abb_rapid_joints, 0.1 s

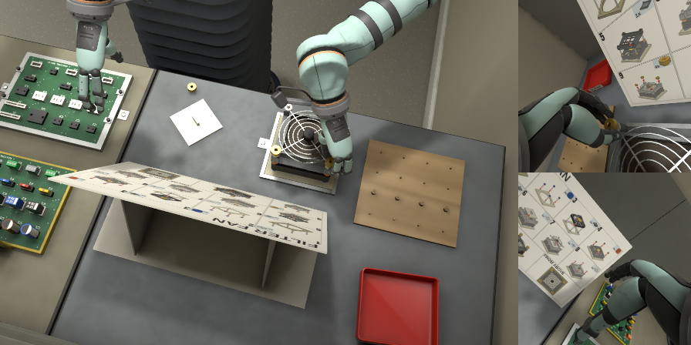R joints 121 25 -119 104 -126 59 -81, 463 15 244, 0 0 -100, 100 0 0, 81, tips 13 -10 103, 18 89 104, 3 90 105. L joints 24 68 -41 108 55 -90 115, 443 405 101, 0 0 -100, -75 -66 0, 18, tips 12 -24 105, 20 -54 106, 5 -55 105. Torso joints 376. Base. Camera 843 373 933, -38 -10 -92, -25 97 0
T_ROB_R: MoveAbsJ [121.4,25.1,-118.7,104.4,-126.2,59.4,-80.6], vmax, fine, tool0;
T_ROB_R: g_MoveTo 80.6;
T_ROB_R: Set_thumb [12.6,-10.3,103.3];
T_ROB_R: Set_index [17.8,89.0,104.3];
T_ROB_R: Set_middle [3.4,89.6,105.3];
T_ROB_L: MoveAbsJ [23.6,68.1,-40.8,108.3,54.9,-90.3,114.9], vmax, fine, tool0;
T_ROB_L: g_MoveTo 17.7;
T_ROB_L: Set_thumb [12.3,-24.0,104.9];
T_ROB_L: Set_index [19.9,-54.1,105.6];
T_ROB_L: Set_middle [4.9,-54.6,105.4];
Set_torso [375.7];
Set_base [0.0,0.0,0.0];

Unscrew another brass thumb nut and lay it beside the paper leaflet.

T_ROB_R: MoveAbsJ [121.1,25.2,-118.8,104.1,-126.2,59.1,-80.8], vmax, fine, tool0;
T_ROB_L: MoveAbsJ [22.0,76.6,-43.5,107.3,52.6,-57.9,78.2], vmax, fine, tool0;
T_ROB_L: g_MoveTo 22.1;
T_ROB_L: Set_thumb [12.3,-22.0,103.9];
T_ROB_L: Set_index [19.9,-57.1,105.5];
T_ROB_L: Set_middle [4.9,-57.6,105.4];
